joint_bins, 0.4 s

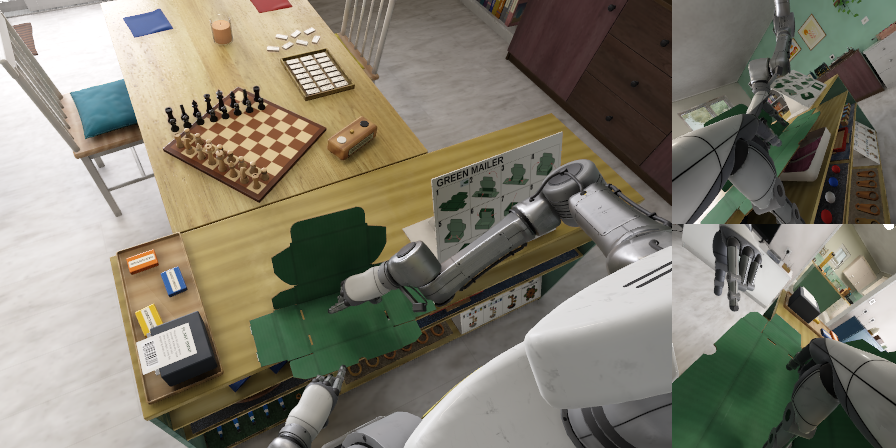R joints 49 44 -103 108 6 -28 42, 451 -47 792, 14 -2 -99, 24 97 1, 73, tips 9 -10 133, 17 111 135, 6 47 81, -11 43 72. L joints -22 39 -51 115 9 -4 -3, 291 92 775, 31 -40 -87, -53 69 -50, 73, tips 9 10 133, 16 -111 135, 6 -47 80, -11 -43 71. Torso joints 845. Base. Camera 90 241 1779, 50 -29 -82, -43 -90 6

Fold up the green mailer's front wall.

143 128 111 109 159 167 119 181 128 128 128 128 128 128 128 128 128 128 128 128 125 92 120 68 128 193 106 180 128 128 128 128 128 128 128 128 128 128 128 128 128 128 128 128
